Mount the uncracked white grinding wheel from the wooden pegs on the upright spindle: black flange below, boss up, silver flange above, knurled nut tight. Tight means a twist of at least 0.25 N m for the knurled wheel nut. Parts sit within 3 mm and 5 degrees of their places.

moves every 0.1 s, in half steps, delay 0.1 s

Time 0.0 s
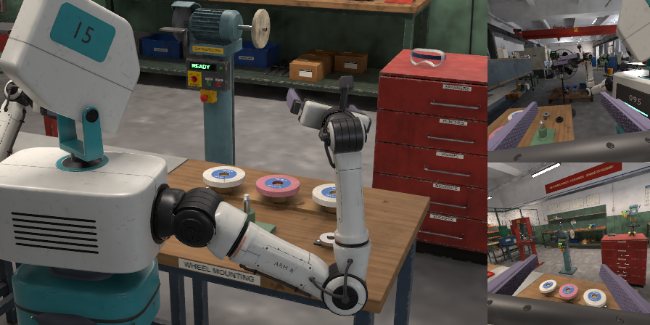C522 R544614617493507599596528505128e550684540 L421630652591507459459492409128e335685641

hold
R500496500 L500496500
R500482500e500482500 L500482500e500482500
R500466500e499466501 L500466500e500466500
R499454499e500456500 L499454499e500456500
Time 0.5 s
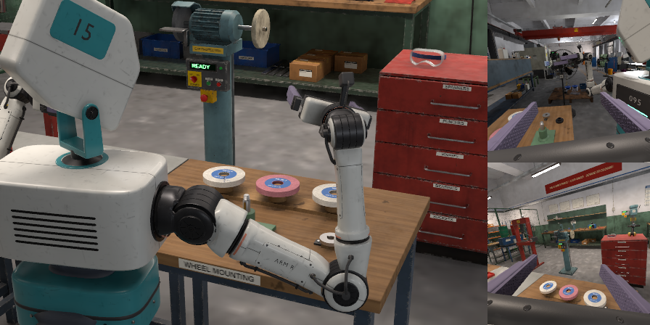C522 R544610617493507599596528505128e550680540 L421626652591507459459492409128e335681641

R500448500e504448499 L500448500e501452504
R500450500e504450499 L500450500e501454504
R500460500e500460500 L500460500e500460500
R500462500e499462501 L500462500e499462499
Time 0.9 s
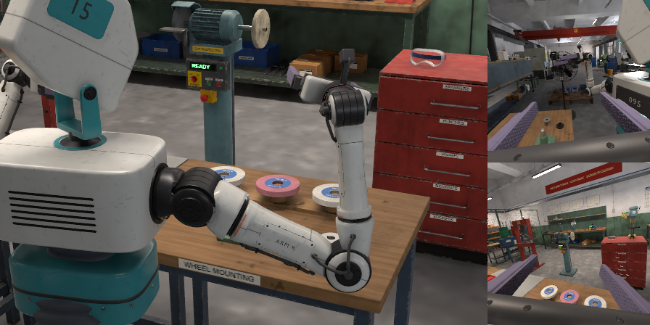C522 R544599617493507599596528505128e551669539 L421615652591507459459492409128e336671641

R500460500e500462500 L500462500e499460499
R500464500e497464500 L500464500e499462499
R500474500e493476502 L500474500e498470493
hold
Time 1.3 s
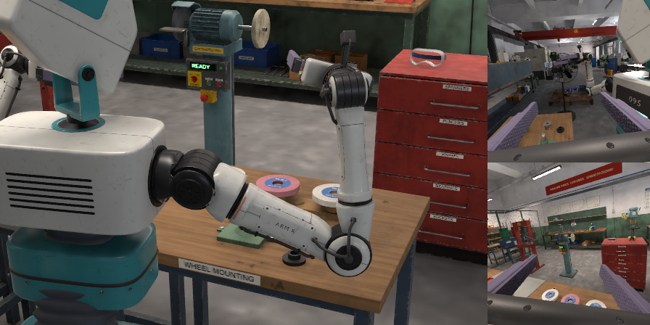C522 R544592617493507599596528505128e550661540 L421608652591507459459492409128e335663641

hold
hold
hold
hold
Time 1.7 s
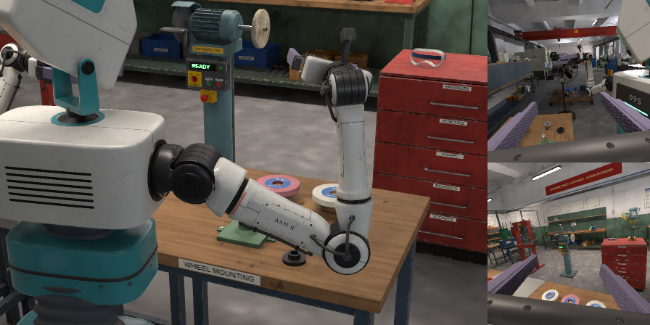C522 R544592617493507599596528505128e550661540 L421608652591507459459492409128e335662640

B502500500
B511500500
B526500500
B539500499
B545500499
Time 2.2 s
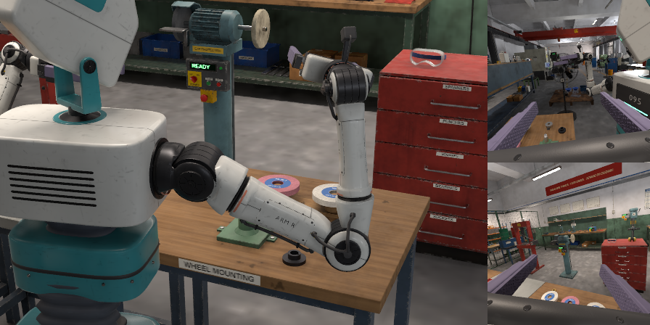C522 R545591623493507600596528505128e552661549 L422607658591507459460492409128e337662650

B541500499
B529500500
B512500500
B501500495
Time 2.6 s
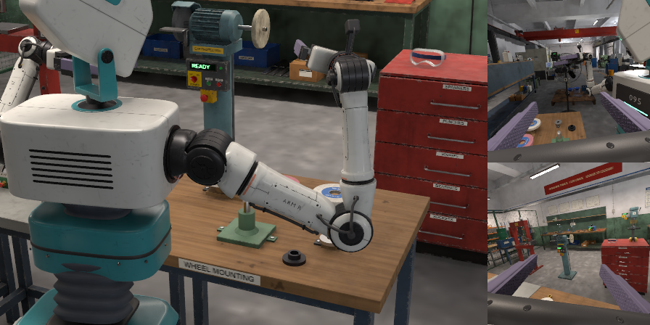C522 R549592640493507599596528505128e555661562 L426608675591507459459491409128e341662664

B497500487
B498500478
R501502501 L503502503 B500500469
R501500499 B501500460
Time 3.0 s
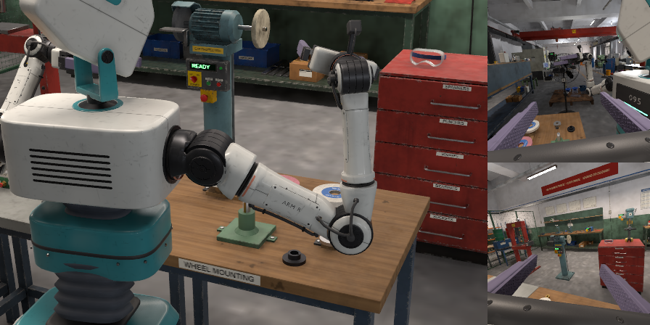C522 R552592632498507600596528500128e554661553 L431608674589507454455492411128e346662668

B501500452
R501500498 B500500445
B500500439
R501500498 L501498498 B500500434
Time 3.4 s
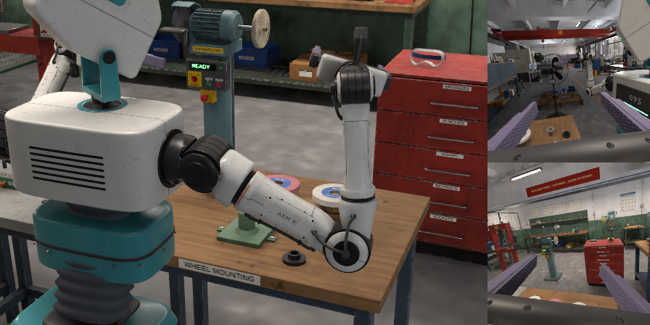C522 R560592612513507599595528485128e549661532 L446608671580507441441492419128e363662679

B500500429
B500500425
L500500500 B500500422
B500500421
